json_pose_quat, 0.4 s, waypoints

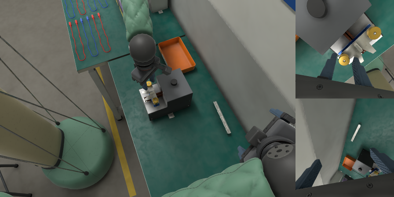R 898 -269 329, 22 56 -80, -61 -56 -56, 110. L 627 27 132, 0 0 -100, -67 -74 0, 35. Base. Camera 666 -416 836, -6 47 -88, 99 -6 -10
{"right": {"position": [0.898, -0.269, 0.329], "rotation": [0.315, -0.884, 0.346, 0.001], "gripper": 0.110}, "left": {"position": [0.627, 0.027, 0.132], "rotation": [0.002, 0.932, -0.361, -0.001], "gripper": 0.035}, "base": [0.000, 0.000, 0.000]}

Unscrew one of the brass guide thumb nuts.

{"left": {"gripper": 0.000}}
